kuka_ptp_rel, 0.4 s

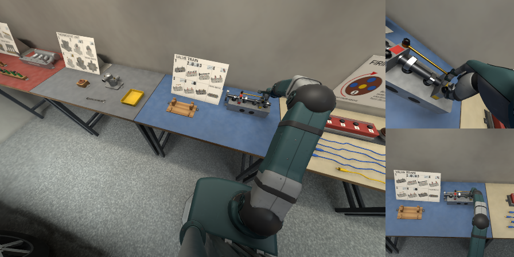R joints 11 48 78 15 0, 754 -115 138, 2 0 -100, 98 -19 2, 0, tips 5 36 125, 28 56 125, 7 45 70. Torso joints 702. Base. Camera 8 191 780, 52 14 -84, 26 -97 0

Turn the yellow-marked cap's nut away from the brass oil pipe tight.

GRIP(0.1)
SET_thumb({thumb_x 9.6, thumb_y 5.5, thumb_z -0.6})
SET_index({index_x -4.0, index_y -6.3, index_z -1.6})
